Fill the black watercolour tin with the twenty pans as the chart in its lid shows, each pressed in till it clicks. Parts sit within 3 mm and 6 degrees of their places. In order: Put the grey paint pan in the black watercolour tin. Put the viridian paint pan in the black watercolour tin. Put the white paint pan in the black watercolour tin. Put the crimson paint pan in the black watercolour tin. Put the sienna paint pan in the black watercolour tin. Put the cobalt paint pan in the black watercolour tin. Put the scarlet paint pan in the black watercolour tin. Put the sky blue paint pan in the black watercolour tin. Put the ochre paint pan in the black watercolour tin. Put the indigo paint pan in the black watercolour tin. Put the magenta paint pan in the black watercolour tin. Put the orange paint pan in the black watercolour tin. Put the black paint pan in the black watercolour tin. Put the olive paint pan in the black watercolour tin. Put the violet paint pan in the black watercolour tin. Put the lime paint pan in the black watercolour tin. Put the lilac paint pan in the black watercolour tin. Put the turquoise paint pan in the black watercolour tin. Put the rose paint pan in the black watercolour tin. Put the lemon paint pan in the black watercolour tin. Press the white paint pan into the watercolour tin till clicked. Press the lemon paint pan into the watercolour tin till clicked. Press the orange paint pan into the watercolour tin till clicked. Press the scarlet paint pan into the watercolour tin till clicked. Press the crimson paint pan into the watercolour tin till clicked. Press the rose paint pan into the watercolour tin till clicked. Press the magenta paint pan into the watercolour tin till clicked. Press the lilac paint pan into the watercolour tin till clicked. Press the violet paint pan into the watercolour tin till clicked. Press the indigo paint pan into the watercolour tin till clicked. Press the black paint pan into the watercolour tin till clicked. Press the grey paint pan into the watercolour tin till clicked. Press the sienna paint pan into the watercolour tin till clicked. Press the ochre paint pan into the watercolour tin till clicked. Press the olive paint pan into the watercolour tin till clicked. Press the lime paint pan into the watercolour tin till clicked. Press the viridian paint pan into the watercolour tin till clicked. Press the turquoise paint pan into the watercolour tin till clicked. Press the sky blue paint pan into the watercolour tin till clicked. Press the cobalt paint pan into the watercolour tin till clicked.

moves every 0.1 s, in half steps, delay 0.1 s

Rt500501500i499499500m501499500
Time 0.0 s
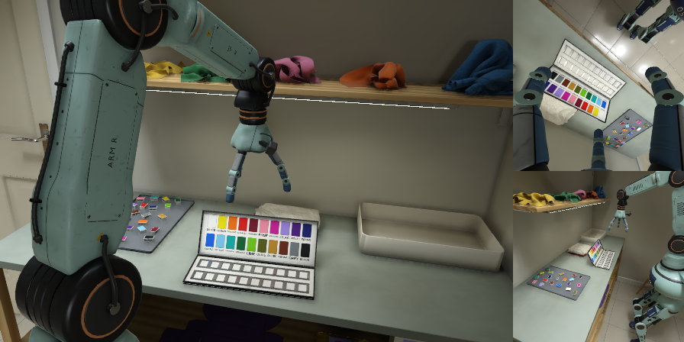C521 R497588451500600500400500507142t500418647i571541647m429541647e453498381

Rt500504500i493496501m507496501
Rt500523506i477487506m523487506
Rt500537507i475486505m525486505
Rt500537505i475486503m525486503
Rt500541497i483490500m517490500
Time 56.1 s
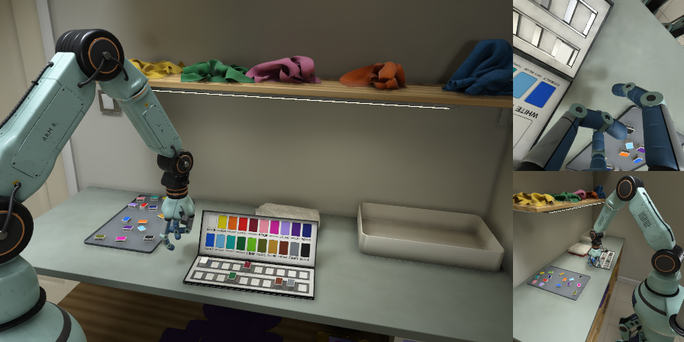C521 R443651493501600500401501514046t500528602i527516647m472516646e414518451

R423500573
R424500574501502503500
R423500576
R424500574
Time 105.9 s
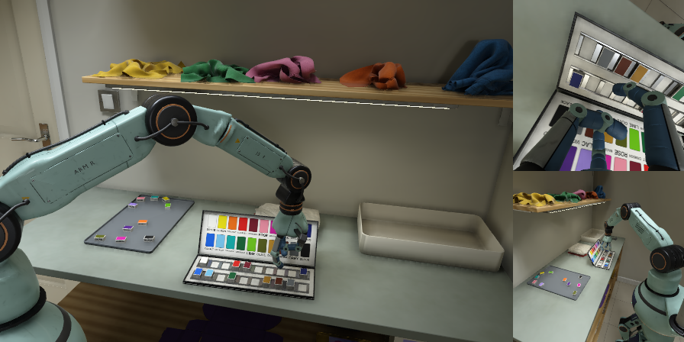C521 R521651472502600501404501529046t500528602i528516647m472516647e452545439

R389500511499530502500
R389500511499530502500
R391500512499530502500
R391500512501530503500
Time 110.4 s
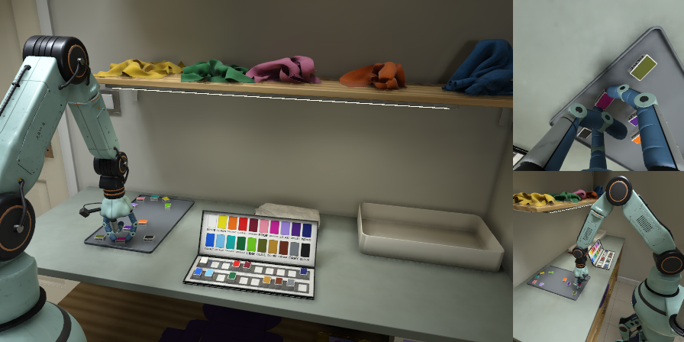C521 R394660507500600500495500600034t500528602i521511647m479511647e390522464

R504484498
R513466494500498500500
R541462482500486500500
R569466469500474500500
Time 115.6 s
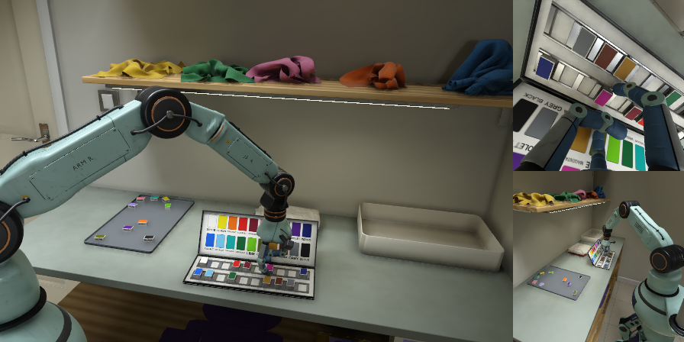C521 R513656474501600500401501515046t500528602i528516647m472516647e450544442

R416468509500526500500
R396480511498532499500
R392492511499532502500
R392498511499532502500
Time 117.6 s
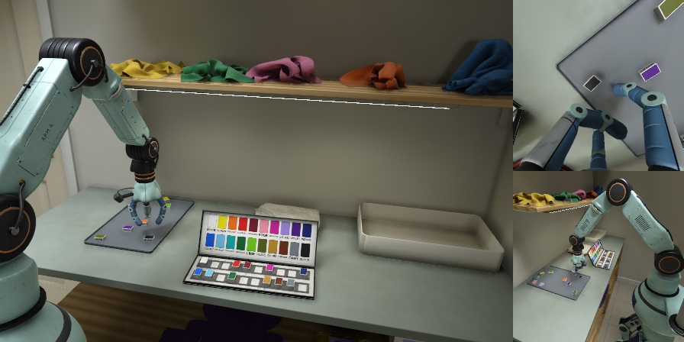C521 R414651519500600499481501598046t500528602i528516647m472516647e399523462

R451506580500528500500
R465514556502518501500
R482518531
R492512514
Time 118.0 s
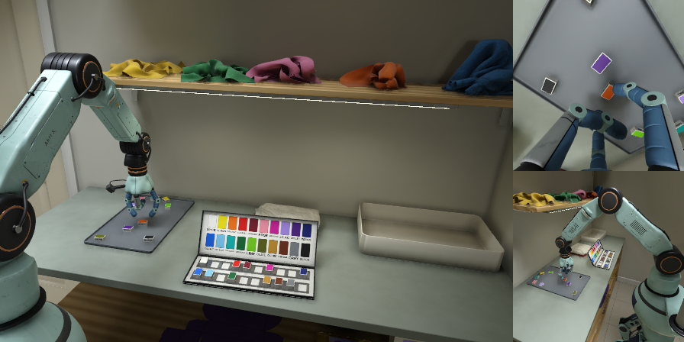C521 R404653534500600499497501600046t500528602i528516647m472516647e394531471

hold
R500500500
hold
R500502500
R500512500501500498500
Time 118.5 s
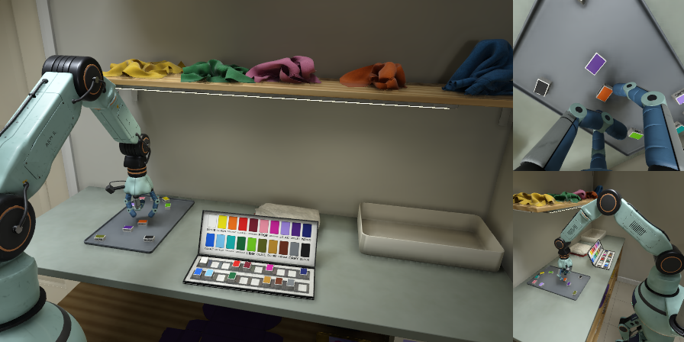C521 R404654535499600500497500600046t500528602i528516647m472516647e393533472

R500524500
R500528500
R502524501
R500514500
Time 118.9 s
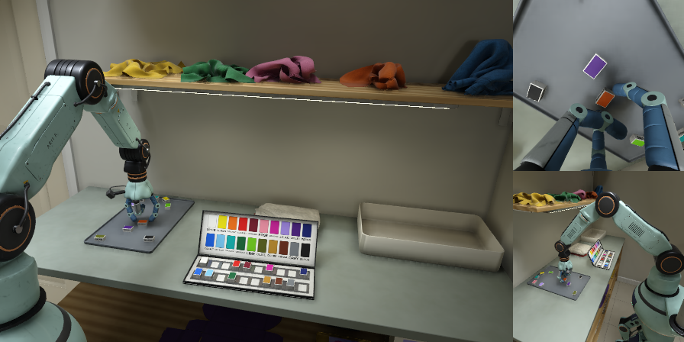C521 R404659535500600500497500600046t500528602i528516647m472516647e394535474

hold
hold
hold
Ri491495500m508496500
hold
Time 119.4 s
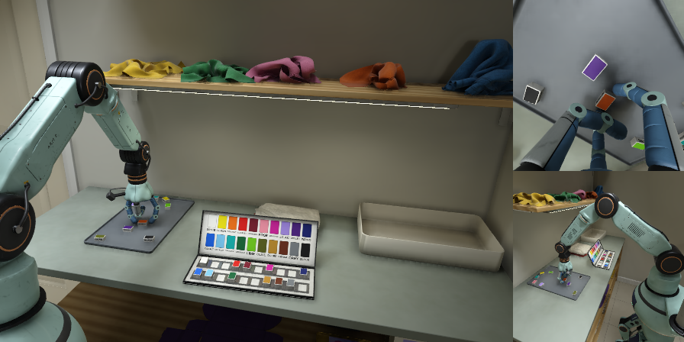C521 R404660535500600500497500600046t500528602i528516647m472516647e394536474

hold
hold
Ri496498499m504498499
Ri495498498m506497499
Ri493497497m508497498
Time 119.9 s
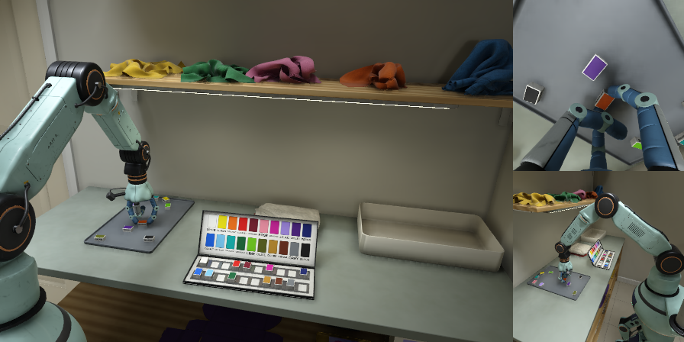C521 R404660535500600500497500600036t500528602i521512647m478512647e394536474

Ri492498496m509497497
Ri491499496m510498496
Ri490500497m511499496
hold
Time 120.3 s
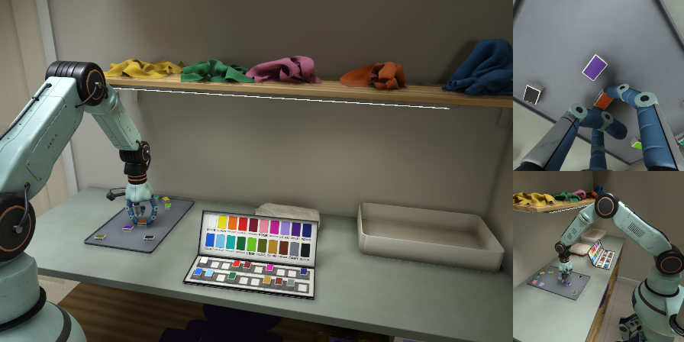C521 R404660535500600500497500600034t500528602i521510646m479510647e394536474

hold
R505482496
R510464487500496500500
R524460463500484500500
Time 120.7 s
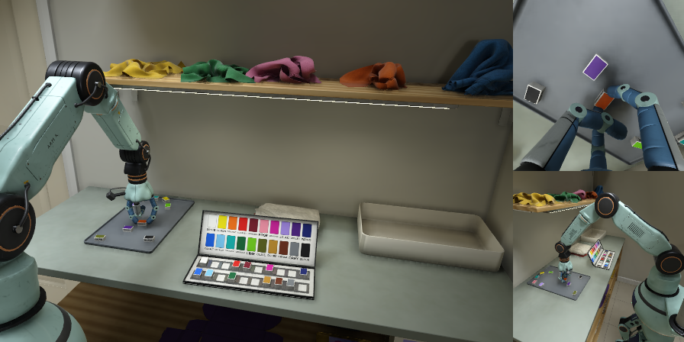C521 R404658535500600500497500600034t500528602i521511647m480511647e394535474

R539468442500470500500
R548480431500464500500
R550492430500464500500
R550498427500464500500
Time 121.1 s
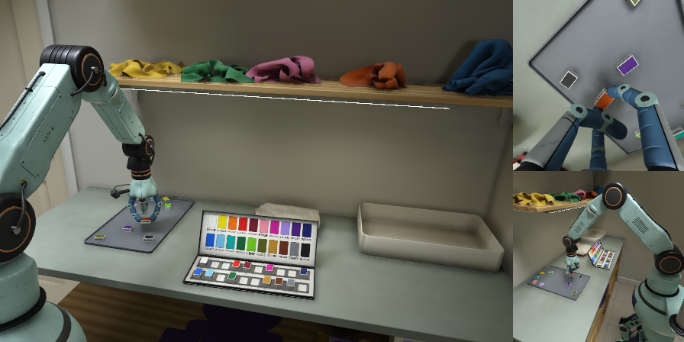C521 R412652524500600501478500598034t500528602i521511647m480511647e397526466

R551498425500464500500
R552498426498464499500
R555500430498464499500
R560500433498464499500
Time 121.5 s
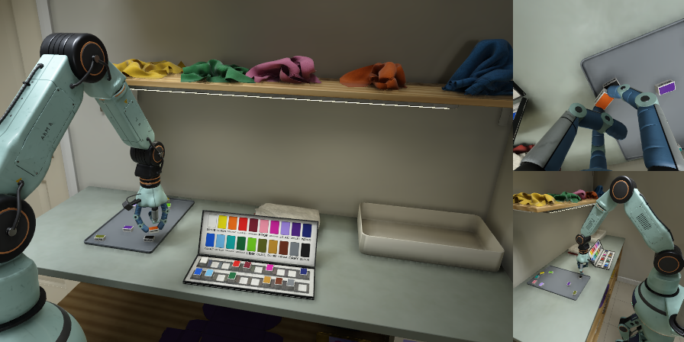C521 R423651507500600501452499588034t500528602i521511647m480511647e403520458

R562500437498464499500
R566500443500464500500
R570500448500464500500
R576500454498464499500
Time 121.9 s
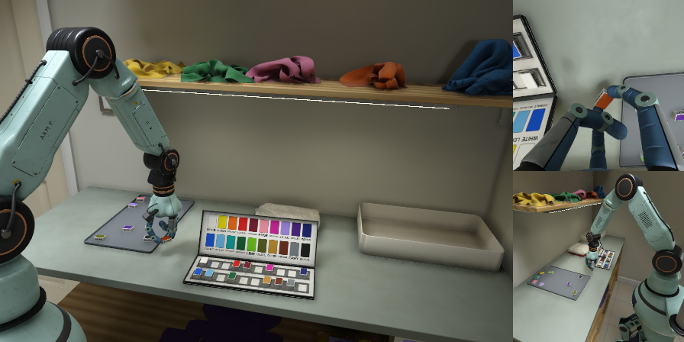C521 R437651493500600501430499571034t500528602i521511647m480511647e410517452

R580502459498462499500
R582502467500462500500
R585500473500464500500
R587500479499464497500
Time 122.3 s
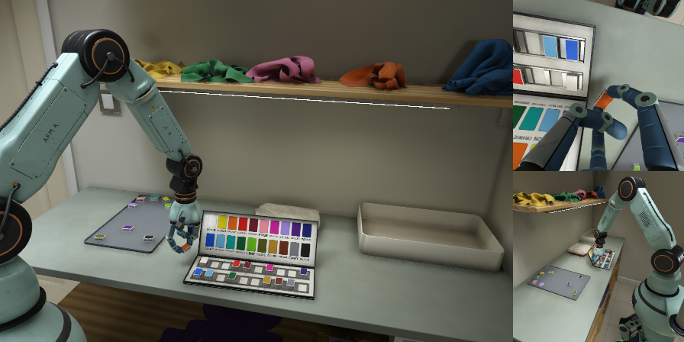C521 R454651484500600501413499549034t500528602i521511647m480511647e419519448

R586502483499464497500
R584504487500464500500
R582508488500466500500
R558516492501480498500
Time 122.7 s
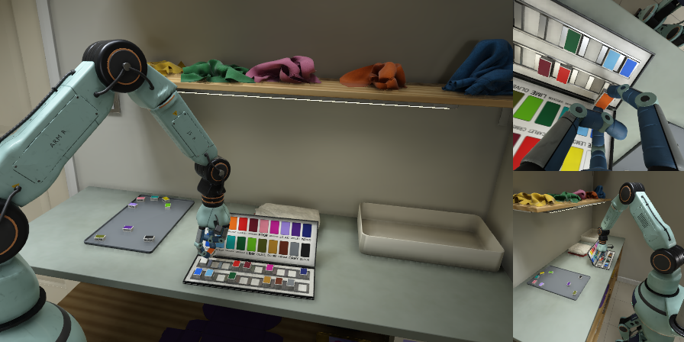C521 R474652480500600501403499523034t500528602i521511647m480511647e429524446

R531520495
R513512498
hold
hold
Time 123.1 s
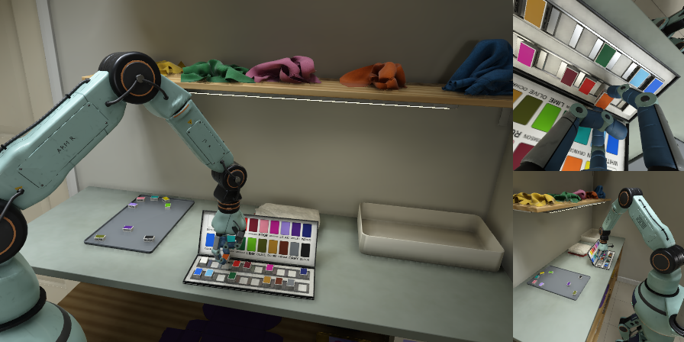C521 R482655479500600501401500515034t500528602i521511647m480511647e434528446

hold
R499512502498498499500
R499524502498496499500
R500524500
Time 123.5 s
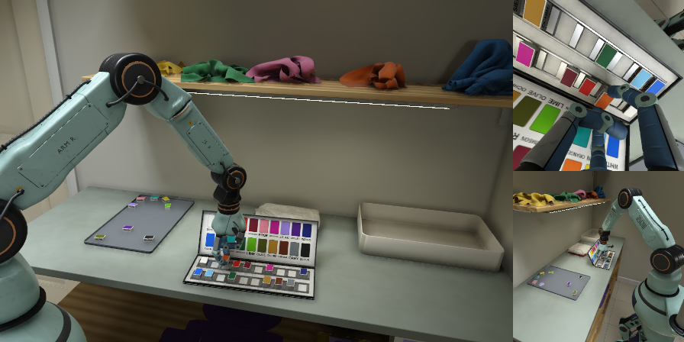C521 R482657479501600500401500514034t500528602i521511647m480511647e434529446

R500516500
R500508500
hold
Ri498500500m500501500
Ri497500500m501502500
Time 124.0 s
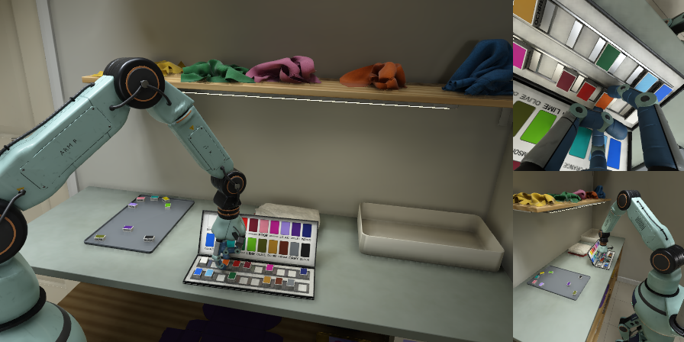C521 R482660479501600500401501513034t500528602i521511647m480511647e436531447

Ri506505500m491506500
Ri511508499m488509499
Ri512508499m489508498
Ri506504500m495503500
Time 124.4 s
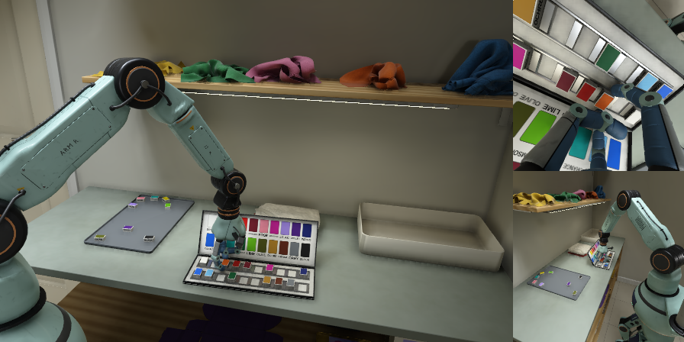C521 R482660479501600500401501513049t500528602i530517646m470518646e436531447

Ri499499500m501499501
Rm504496502
Ri496497500m506493502
hold
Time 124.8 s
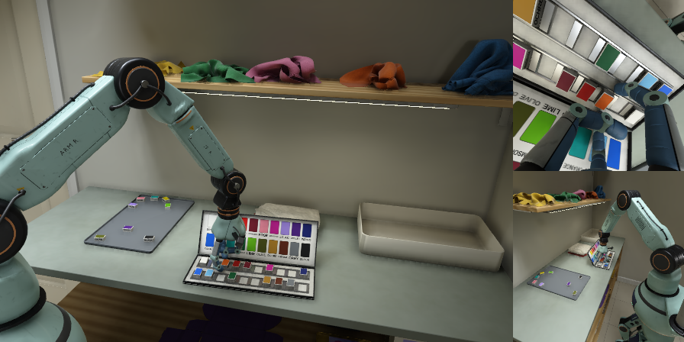C521 R482660479501600500401501513048t500528602i529517646m471516647e436531447

Rm501499499
Rm499503499
hold
hold
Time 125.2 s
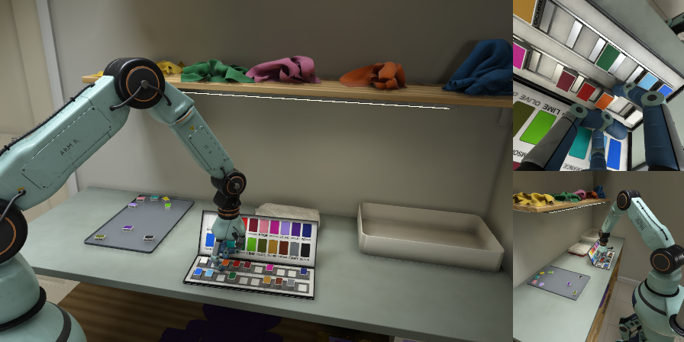C521 R482660479501600500401501513044t500528602i528516646m474514647e436531447

Rm499501500
R500496500
R496482500i500501500
R487466502500504500500
R468462502500518500500
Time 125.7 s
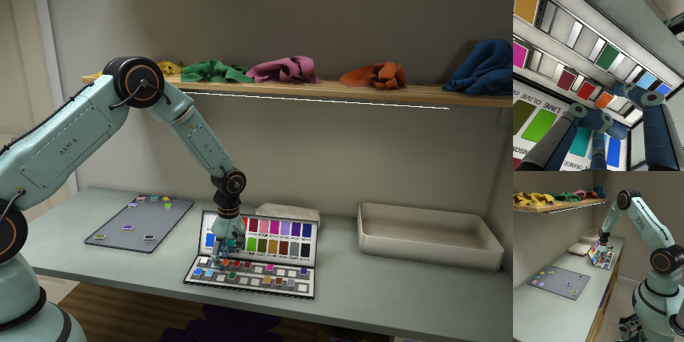C521 R482658479501600500401501513045t500528602i527516646m473516647e435530447

R450470503500532500500
R438480503500536500500
R435490504499536502500
R433496507499538502500
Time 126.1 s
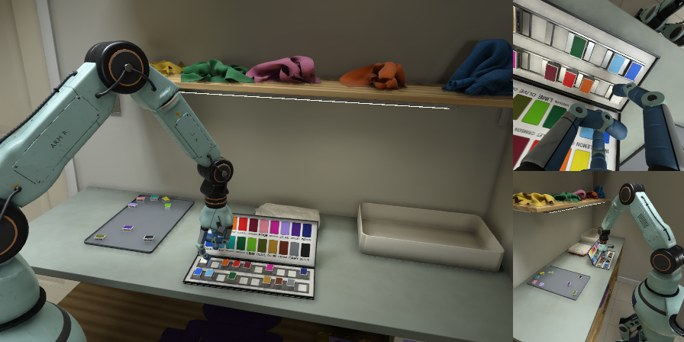C521 R472651480501600500405501532045t500528602i527516646m473516647e427522445

R433498507500538500500
R433500507500536500500
R434500510499536502500
R435500515499536502500
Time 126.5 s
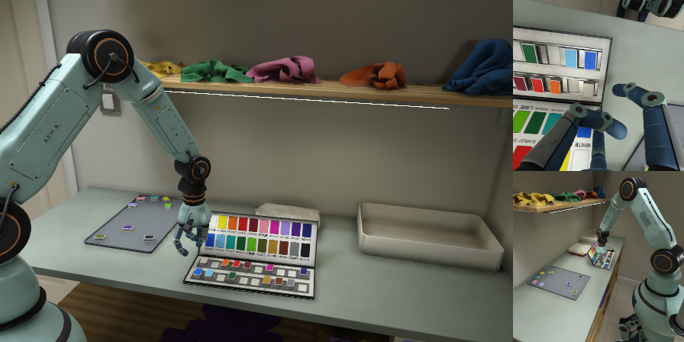C521 R457651481501600500418501558045t500528602i527516646m473516647e420518446

R436500518500536500500
R437500521500538500500
R439500525499538502500
R441500530499536502500
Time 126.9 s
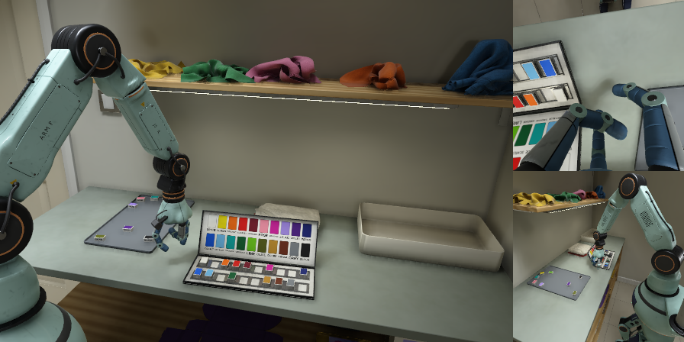C521 R443651485501600500438501578045t500528602i527516646m473516647e412516448

R443500534500536500500
R444500539502538501500
R450500542502538501500
R455500545500536500500
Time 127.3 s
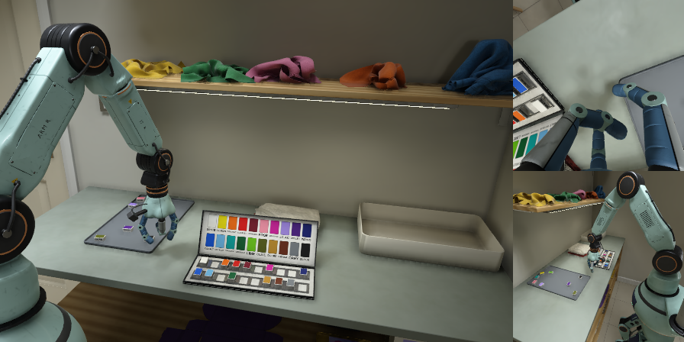C521 R430651493501600500462501593045t500528602i527516646m473516647e406516452

R456500551500536500500
R458502552501538503500
R462506549502534501500
R471512538502522501500
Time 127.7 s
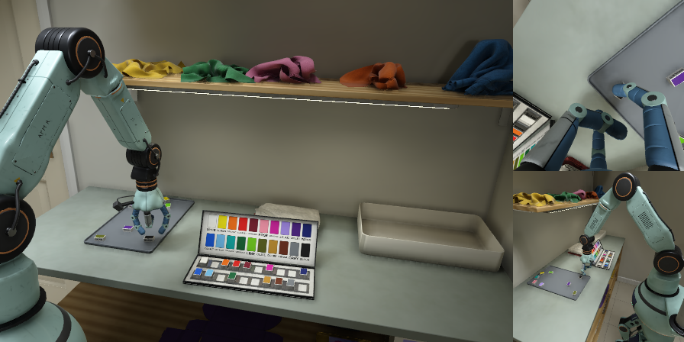C521 R420651503500600499490501599045t500528602i527516646m473516647e401518457

R480514526
R490510513500502500500
hold
hold
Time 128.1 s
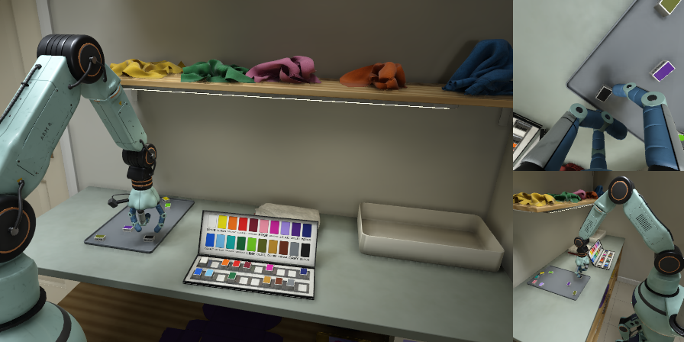C521 R415653510500600500500500600045t500528602i527516646m473516647e399521461

hold
hold
R503514499
R504528498
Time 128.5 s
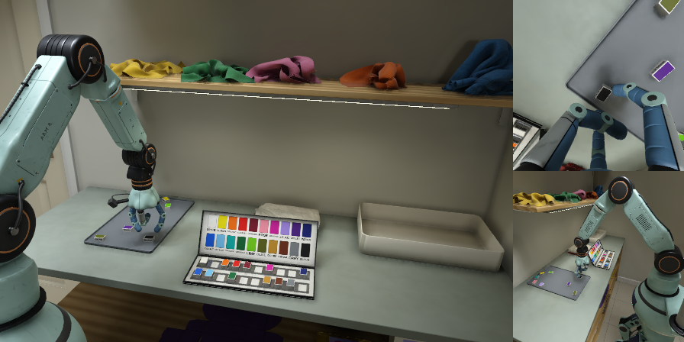C521 R415654510500600500500500600045t500528602i527516646m473516647e399521461

R504532498
R502524501
R500514500
hold
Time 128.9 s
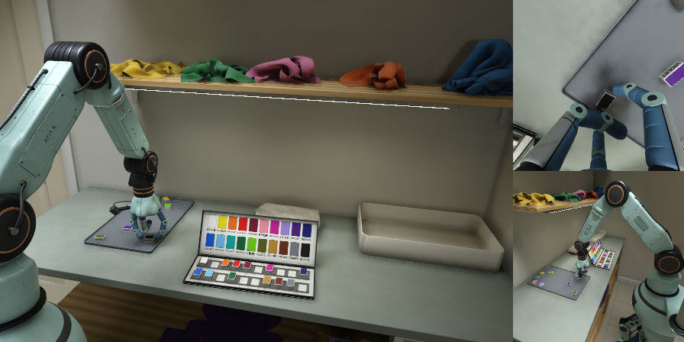C521 R416660509500600500500500600045t500528602i527516646m473516647e401525464

hold
hold
Ri492495500m508496500
hold
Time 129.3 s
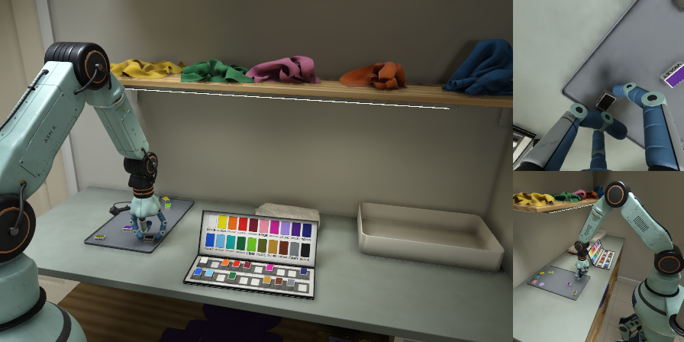C521 R416660509500600500500500600045t500528602i527516646m473516647e401525464

hold
Ri497498500
Ri496498500m504497499
Ri494498500m506497498
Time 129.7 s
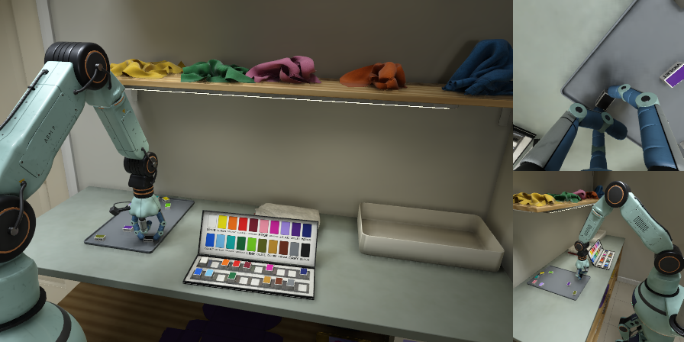C521 R416660509500600500500500600036t500528602i522512647m478512647e401525464

Ri493497499m508496497
Ri492497498m509497496
Ri491498496m510498495
Ri490499495m511500495
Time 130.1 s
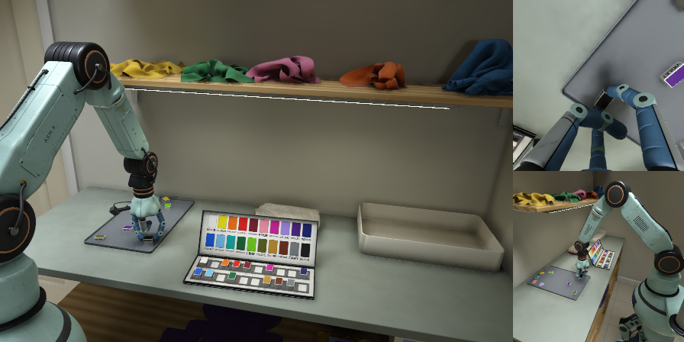C521 R416660509500600500500500600034t500528602i521510648m479510647e401525464

hold
hold
R504482498502498501500
R513464489502496501500
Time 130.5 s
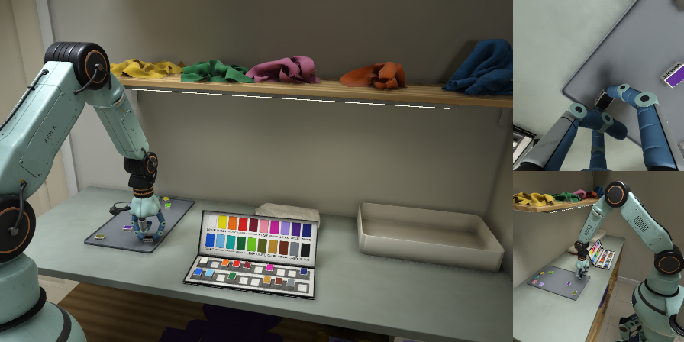C521 R416660509500600500500500600034t500528602i521511646m480510645e401525464

R539460469500486500500
R566468451500474500500
R581482441500468500500
R588492438498466499500
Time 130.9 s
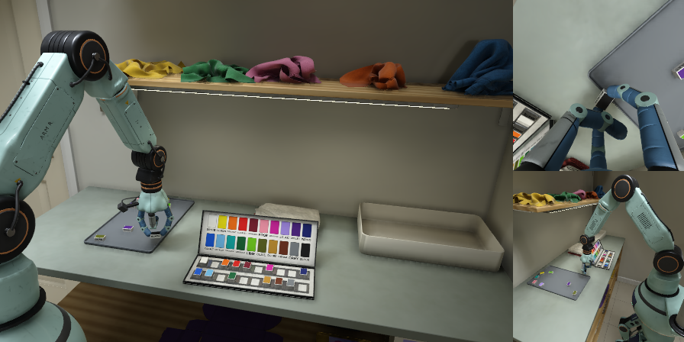C521 R426652501500600501486499599034t500528602i521511646m480510645e404519457

R588498438498466499500
R588500440500466500500
R589500443500466500500
R591500447498466499500
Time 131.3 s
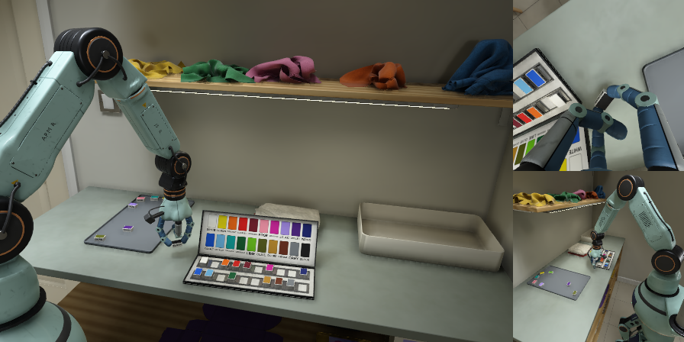C521 R446651488499600501461499592034t500528602i521511646m480510645e413517450

R594500451498466499500
R596500454499466497500
R597502457501466498500
R601500462500466500500
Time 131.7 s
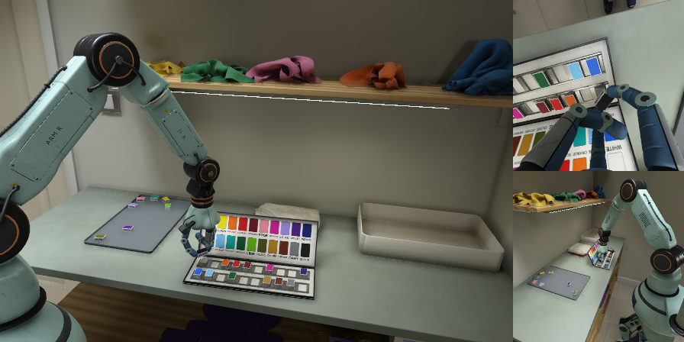C521 R467651477500600500439499579034t500528602i521511646m480510645e424520445

R599500465498468499500
R603500467499466497500
R603502470501466498500
R601502471501468498500
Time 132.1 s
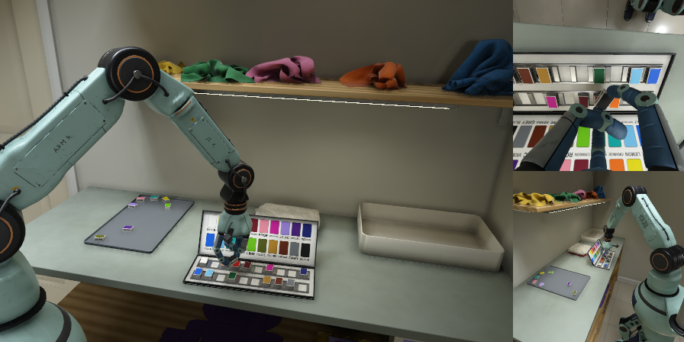C521 R490651469500600500421500561034t500528602i521511646m480510645e435526441

R603500470501466498500
R603500470500466500500
R602500472500466500500
R601502471499468497500
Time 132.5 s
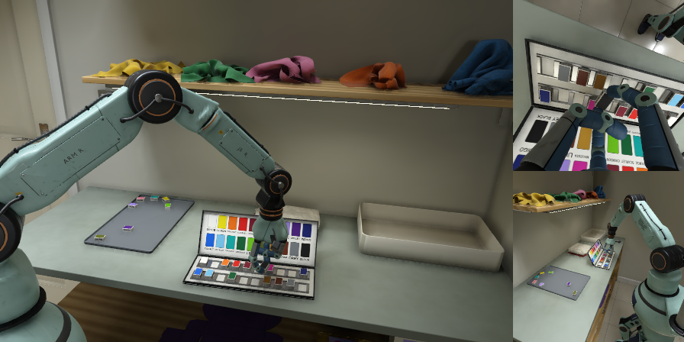C521 R512651463499600500408499538034t500528602i521511646m480510645e447536436

R598504472499470497500
R587508474501472498500
R561514483501482498500
R535518492501494498500
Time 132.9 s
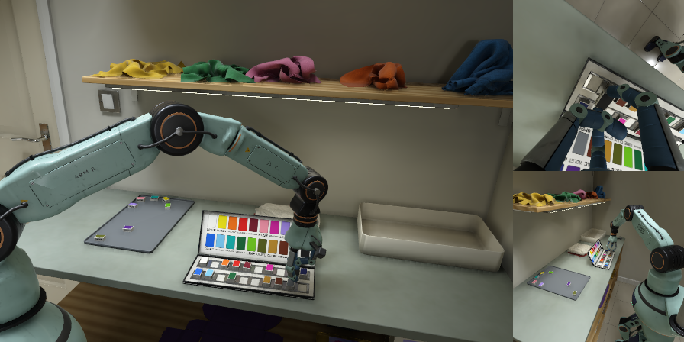C521 R533653457499600500401499517034t500528602i521511646m480510645e458550432

R514512499
hold
hold
hold
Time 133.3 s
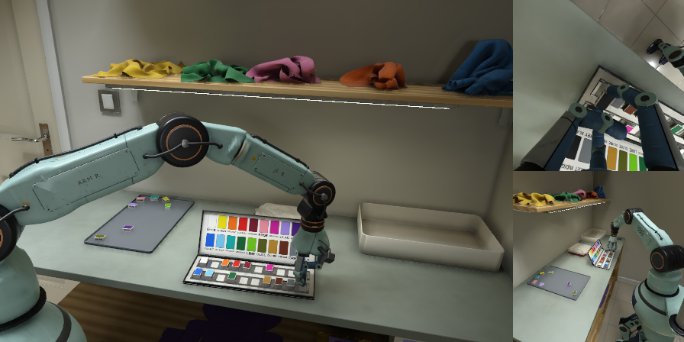C521 R535655456500600500401500516034t500528602i521511646m480510645e461556431

R501512498499502497500
R502524497
R499524497
R501516498
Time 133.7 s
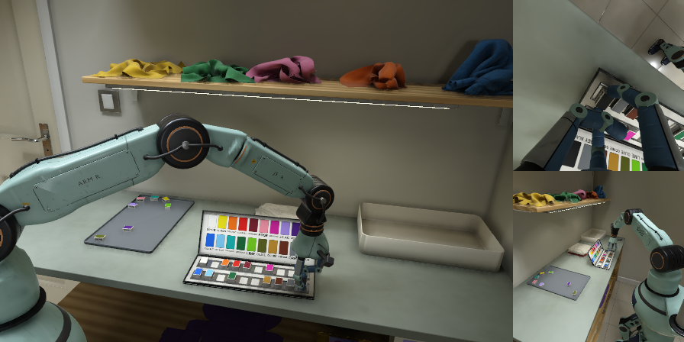C521 R536658456501600500401501517034t500528602i521511646m480510645e461556431

R500508500
hold
hold
Ri507504500m491505500
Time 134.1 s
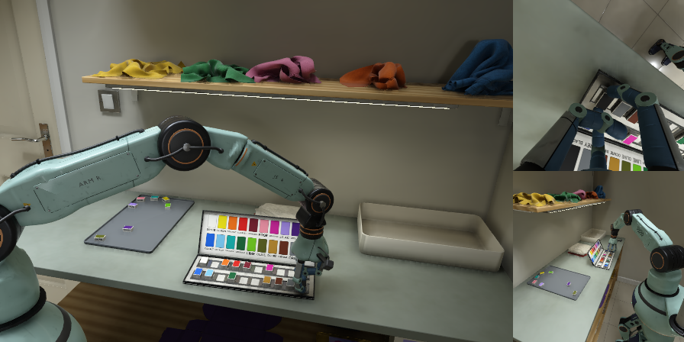C521 R536659456501600500401501517034t500528602i521511646m480511645e462557431

Ri513508499m487507499
Ri513507499m488507498
Ri508505500m492505500
Ri499500501m500501501
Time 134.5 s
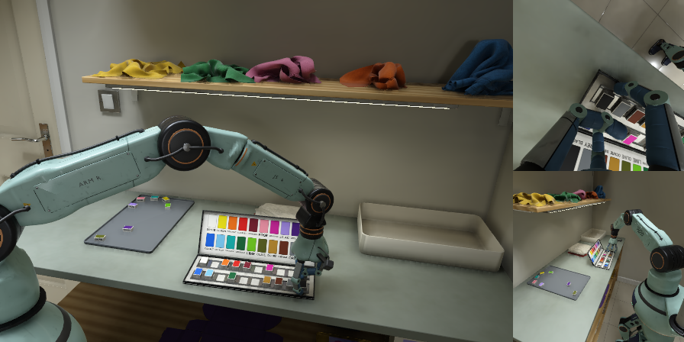C521 R536659456501600500401501517051t500528602i532517646m469517644e462557431

Ri494498502m503499502
Ri490496502m506497502
Ri494498501m504498501
Ri499500500
